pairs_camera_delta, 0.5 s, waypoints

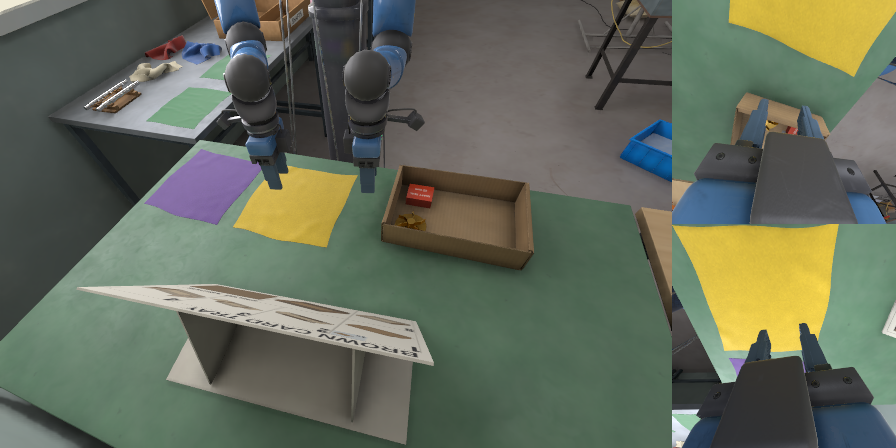R -131 -108 711, 10 64 76, -16 77 -62, 43. L 71 -98 677, 9 64 77, 15 -77 62, 44. Base. Camera 578, -9 -64 -76

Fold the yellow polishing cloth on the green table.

R: position x=+1 y=+0 z=+0 rotation rx=+0.0 ry=-0.1 rz=+0.0 | L: position x=+0 y=+0 z=+0 rotation rx=+0.0 ry=-0.1 rz=+0.0 | base forward=-39 left=-13 turn_left=-9.5
